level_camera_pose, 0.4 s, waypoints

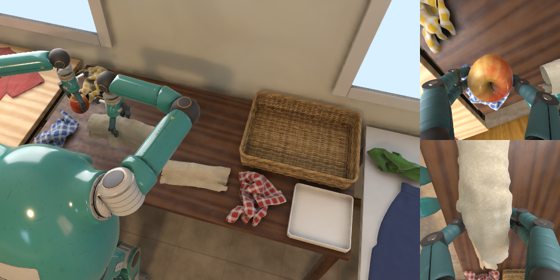R -330 1117 869, 0 100 0, 27 0 96, 63, tips 0 -46 145, 12 34 147, -12 35 147. L -522 1124 987, 0 100 0, 65 0 -76, 66, tips 0 43 145, 12 -40 147, -12 -39 146. Base. Camera 2050, 1 81 58, 100 -2 0
R417779467500600500527500596063t500500500i500500500m500500500 L369781497500600500565500424066t500500500i500500500m500500500 B500500500

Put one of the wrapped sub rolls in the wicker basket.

R417779467500600500527500596048t500504500i500495500m500497500 L369781497500600500565500424051t500490499i500506500m500509499 B502474500
